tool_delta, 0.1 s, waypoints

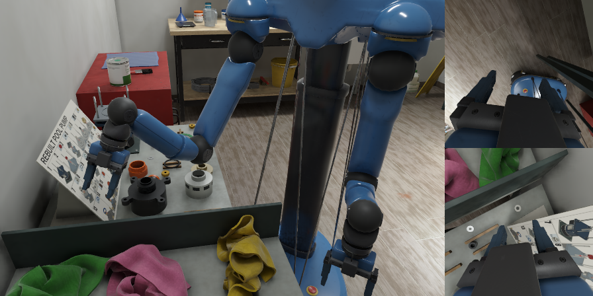R -330 556 728, -34 89 -30, -94 -31 14, 57. L 323 741 562, -4 99 -11, -86 2 51, 94. Base. Camera 724, 1 50 86, 100 -1 0

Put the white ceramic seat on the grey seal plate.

R511511486497504500487 L500500499 B500500500
